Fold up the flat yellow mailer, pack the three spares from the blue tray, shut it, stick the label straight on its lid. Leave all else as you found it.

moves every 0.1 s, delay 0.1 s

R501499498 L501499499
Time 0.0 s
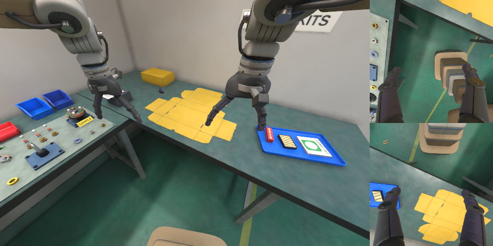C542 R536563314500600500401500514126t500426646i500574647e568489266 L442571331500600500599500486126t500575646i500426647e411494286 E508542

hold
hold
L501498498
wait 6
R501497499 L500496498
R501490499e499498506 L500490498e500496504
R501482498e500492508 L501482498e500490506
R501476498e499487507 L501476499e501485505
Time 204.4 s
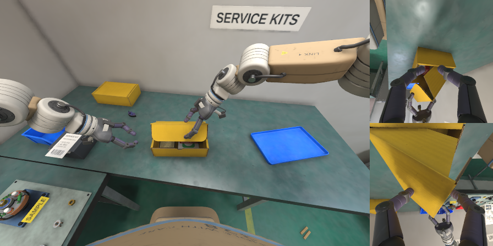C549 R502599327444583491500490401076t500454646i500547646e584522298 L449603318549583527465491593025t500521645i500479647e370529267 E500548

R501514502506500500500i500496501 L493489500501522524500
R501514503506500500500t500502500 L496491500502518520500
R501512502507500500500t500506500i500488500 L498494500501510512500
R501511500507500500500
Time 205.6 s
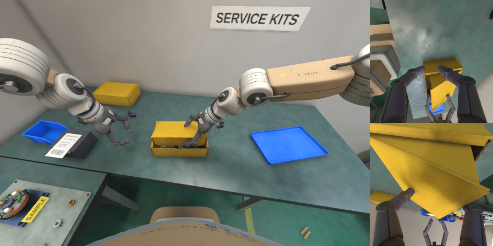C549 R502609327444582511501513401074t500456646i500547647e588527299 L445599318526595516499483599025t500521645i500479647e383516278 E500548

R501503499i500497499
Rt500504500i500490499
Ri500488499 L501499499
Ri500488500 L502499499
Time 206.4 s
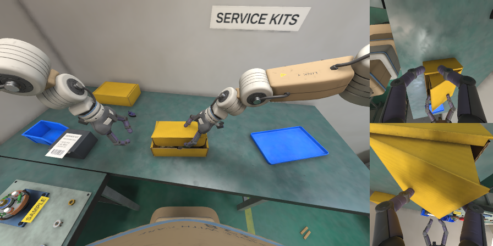C549 R502609327444582510501513401074t500456646i500546647e588527299 L445600318526595516499483599025t500521645i500479647e384516278 E500548

R501504496t500503501i500495500
R501506492t500502500i500496500
R501507489495501499500t500502500i500497500
R501505488492500499500t500507500i500491500
R502504488489500500500t500512500i500487500
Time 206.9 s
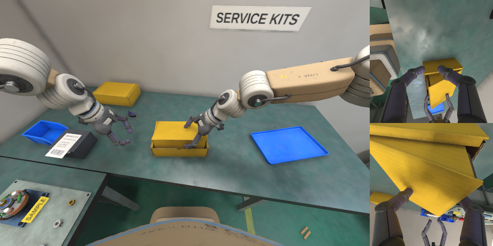C549 R502610325444582510500512401080t500451646i500548647e589528299 L445600318526595516499483599025t500521645i500479647e384515278 E500548

R501504489487500500500t500514500i500487499
R501505492488500500500t500515499i500487498
R501505494491500500500t500514499i500487498
R501504496494500500500t500494500i500510500
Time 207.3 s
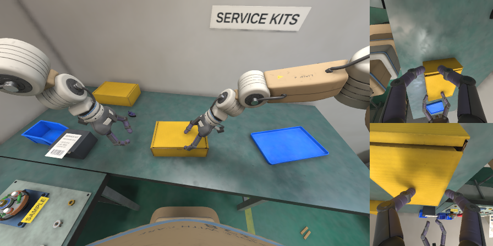C549 R502612321444583497500497400055t500462646i500533646e588530299 L445600318526595516499483599025t500521645i500479647e384515278 E500548

R501503497t500489500
R503500498t500486501i500514501
R503499500499500499500t500486501
R502500500t500489500
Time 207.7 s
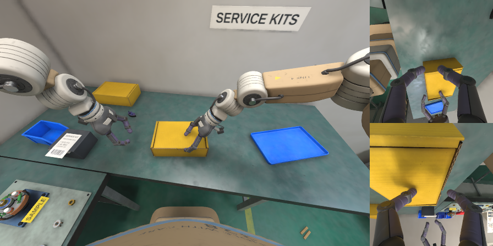C549 R503612320444582495500494400068t500459645i500543646e588531300 L445599318526595517499483599025t500521645i500479647e384515278 E500548

Rt500492500
R501499499500500500500
hold
Rt500498500
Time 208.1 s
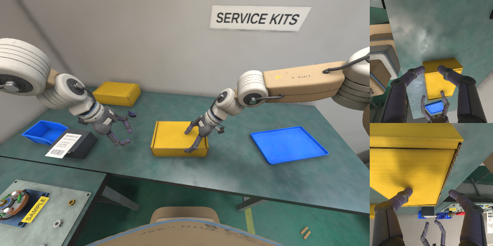C549 R503612320444583495500494400079t500449646i500545646e588530299 L445600318526595516499483599025t500521645i500479647e384515278 E500548

hold
Rt500501500
R501498499t500502500
R510488499501500499500t500503500
R522476500502501497500t500504500
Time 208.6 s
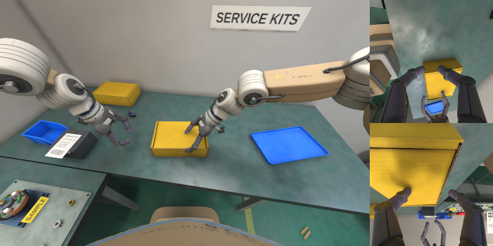C549 R504611320445583495500494400078t500450646i500545646e588530299 L445600318526595516499483599025t500521645i500479647e384515278 E500548

R537466501506502494500t500504500
R549463502510503491500
R551465502511503490500
R546472502510503490500e521471478
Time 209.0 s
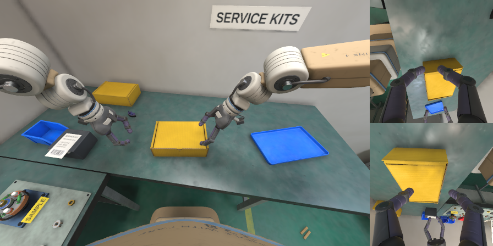C549 R520598322453588506497505400074t500454646i500545646e598519293 L445600318526595516499483599025t500521645i500479647e384515278 E500548

R530482502506502493500
hold
hold
R500499499
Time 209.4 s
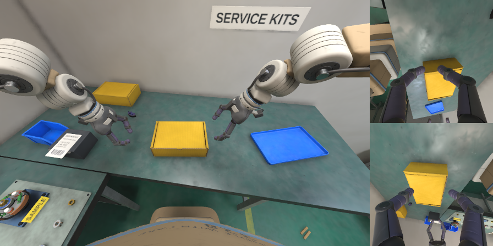C549 R530592323459590514495513401074t500454646i500545646e605511287 L445600318526595516499483599025t500521645i500479647e384516278 E500548

hold
B498496505
B493486516
B487475529
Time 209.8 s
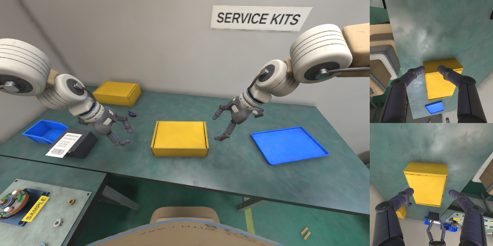C549 R531592323460591513495512401074t500454646i500545646e606511286 L446600318526595516499483599025t500521645i500479647e385515277 E500548

B482464540
B479456550
B477450556
B475445562
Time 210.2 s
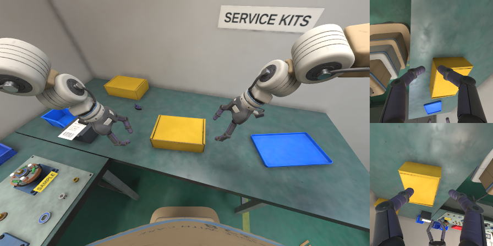C549 R531592323460591514495513401074t500454646i500545646e605511286 L446600318526595516499483599025t500521645i500479647e384515278 E500548

B475445562
B475447560
B477452555
B480459546
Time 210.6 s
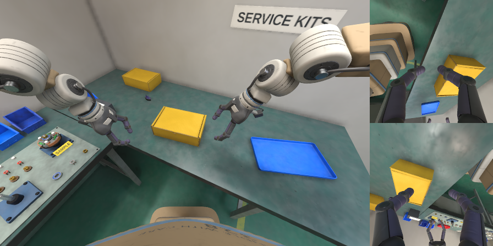C549 R530592323460591514495513401074t500454646i500545646e603511286 L445600318526595516499483599025t500521645i500479647e382516282 E500548

B485469534
B490480523
B496491511
hold
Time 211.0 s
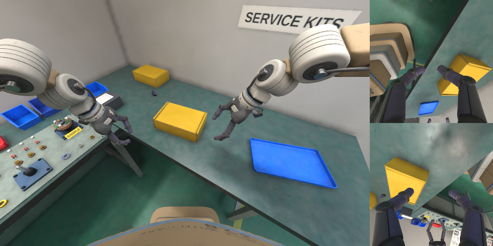C549 R530592323460590514495513401074t500454646i500545646e603511287 L445600318526595517499483599025t500521645i500479647e382516279 E500548

hold
hold
hold
Rt500503500i500495500 L490498504499490492500
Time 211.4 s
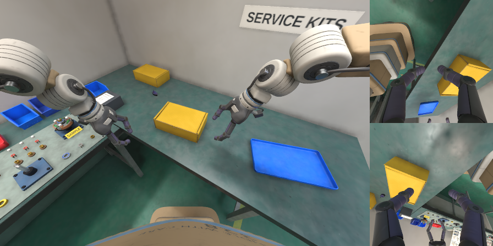C549 R530592323460591514495513401074t500454646i500545646e604511286 L445600318526595516499483599025t500521645i500479647e384516278 E500548

L478499512498479484500
Rt500504500i500495500 L469500516497471477500
Rt500505500i500495500 L466499518497468474500
Rt500505500i500495500 L465499518497466473500
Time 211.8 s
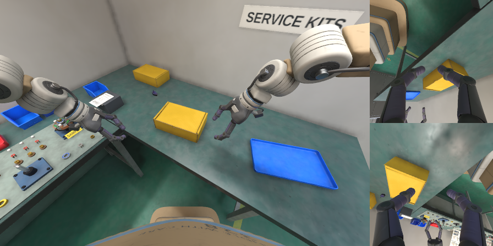C549 R530592323460591514495513401065t500459646i500540646e605511286 L435600325546585526459494591025t500521645i500479647e369527264 E500548

Rt500505500i500495500 L465499518496465473500
Rt500505500i500495500 L466499519496465473500
Rt500505500i500495500 L466499519497465472500
Rt500505500i500495500 L466500518497465473500
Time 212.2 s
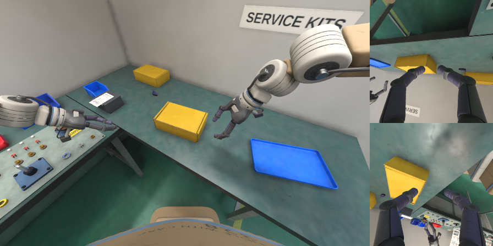C549 R530592323460591514495513401054t500464646i500535647e605511287 L422599333557568546425519563025t500521645i500479647e362536251 E500548

Rt500505500i500495500 L467500518497465473500
Rt500505500i500495500 L465501521497465473500
Rt500505500i500495500 L461503524497464472500
Rt500505500i500495500 L459504526497465473500
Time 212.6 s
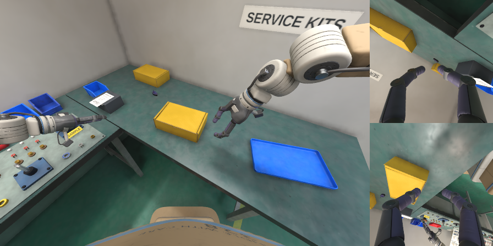C549 R531592323460591514495513401043t500470646i500529647e605511287 L406600342550550571418554519025t500521645i500479647e359542241 E500548

Rt500505500i500495500 L456505528497466473500
Rt500505500i500495500 L455505530497465473500e504505519
Rt500505500i500495500 L456506531497465473500e506504524
Rt500505500i500495500 L460506532497468475500
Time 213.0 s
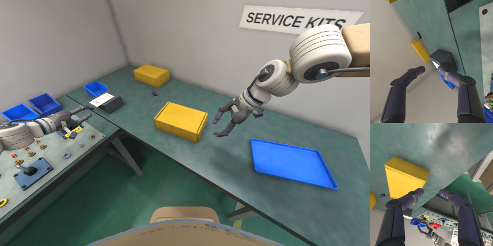C549 R531592323460591514495513401031t500476646i500524647e605511287 L385602355526538589447582480025t500521645i500479647e360545244 E500548

Rt500505500i500495500 L467510531497473479500
Rt500505500i500495500 L479514530498481486500
Rt500505500i500495500 L491519530499489492500
Rt500505500i500495500 L500520526500495498500
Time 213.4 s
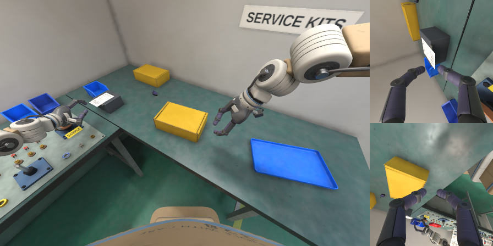C549 R531592323460591514495513401018t500483646i500518647e605511287 L371609370505537593482592464025t500521645i500479647e365550259 E500548

Rt500505500i500495500 L504518521
Rt500505500i500495500 L505510512
Rt500505500i500495500
Rt500505500i500495500 L502498499500500500500
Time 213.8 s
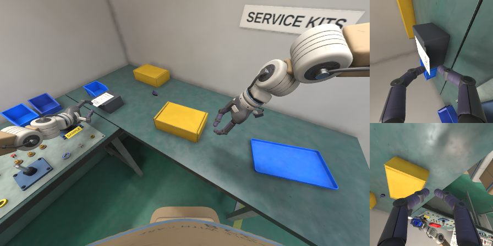C549 R530592323460591514495513401006t500489646i500512647e605511286 L372615375503537593482592464025t500521645i500479647e369554265 E500548

Rt500505500i500495500 L502497499
Rt500505500i500495500 L502498502
Ri500495500 L501501514
Rt500504498i500494497 L500504525
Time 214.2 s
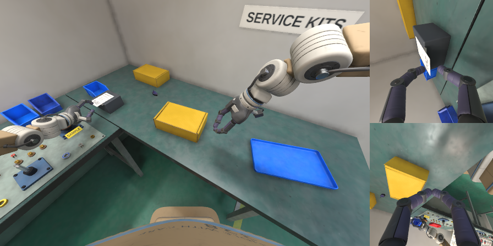C549 R530592323460591514495513401000t500494646i500508647e605511287 L372615377503537593482592464025t500521645i500479647e370554266 E500548

Rt500504498i500493497 L500503522
L501499513
Rt500504499 L501497504
hold
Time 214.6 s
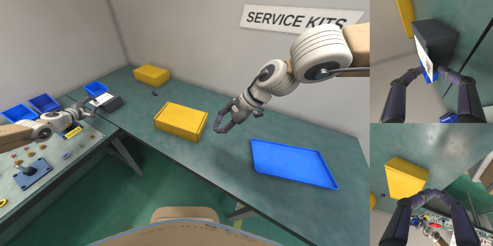C549 R530592323460591514495513401000t500494646i500507647e605511286 L371616385504537593482592464025t500521645i500479647e376558272 E500548

hold
hold
Rt500503498i500494498
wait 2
Ri500495498 L501497498
hold
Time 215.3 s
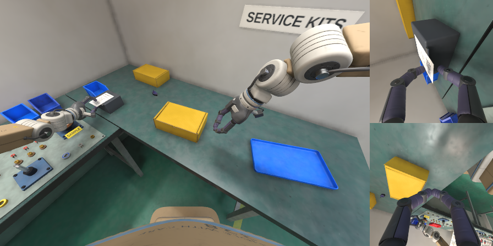C549 R530592323460591514495513401000t500494646i500507647e605511286 L371616385503537593482592464025t500521645i500479647e376558273 E500548

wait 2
L501497499t500496501i500505500
Rt500503499 L501496499
Ri500496498 L500496498t500496500i500505500
L500496498t500494500i500505500
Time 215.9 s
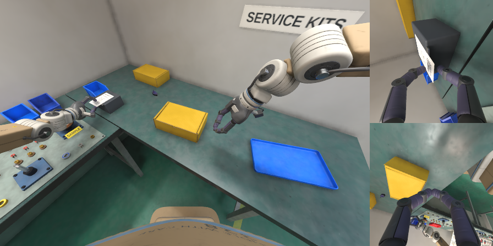C549 R530592323460591514495513401000t500494646i500507647e605511286 L371616385503537593482592464018t500518646i500483647e376558273 E500548

Rt500502498 Lt500494500i500505500
Li500505500
R501499499 Lt500495500i500505500
Lt500494500i500505500
